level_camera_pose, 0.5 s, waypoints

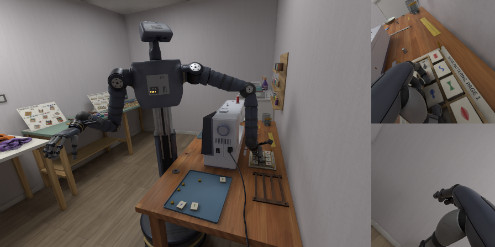R -529 322 674, -5 85 -53, -7 -53 -85, 96, tips 15 -12 123, 21 106 124, 4 106 125, -13 107 122, -28 104 102. L 471 628 1071, 30 95 -2, -36 10 -93, 29, tips 17 -17 108, 16 -78 108, 6 -45 62, -10 -43 56, -22 -42 51. Base. Camera 644, -2 30 95, 100 7 0
R368581419495585447493447415096t500500500i500500500m500500500r500500500l500500500 L618657518530595498464510407029t500500500i500500500m500500500r500500500l500500500 B500500500

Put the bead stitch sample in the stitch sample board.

R368581418 L617648514530595494463506407034t499504501i500499500m500501504r500502502l500501501
